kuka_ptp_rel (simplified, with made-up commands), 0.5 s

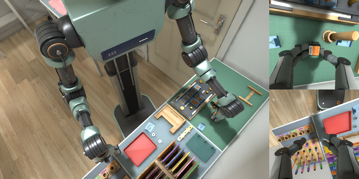R joints -5 11 114 12 -108 -85, 384 -279 200, 0 1 -100, 0 100 1, 43, tips 0 -31 146, 12 30 147, -12 30 147. L joints 16 12 55 4 -83 -78, 426 378 33, -21 13 -97, -28 94 18, 27, tips 0 23 144, 12 -21 146, -12 -22 146. Torso joints 910. Base. Camera 591 -154 1069, -48 15 -87, 45 89 -10

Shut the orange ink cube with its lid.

R: PTP_REL {A1 -0.04, A2 -0.05, A3 0.09, A4 -0.06, A5 -0.03, A6 -0.01}
R: GRIP(42.8)
L: PTP_REL {A1 -5.18, A2 2.42, A3 6.19, A4 5.58, A5 2.84, A6 -0.48}
L: GRIP(12.3)
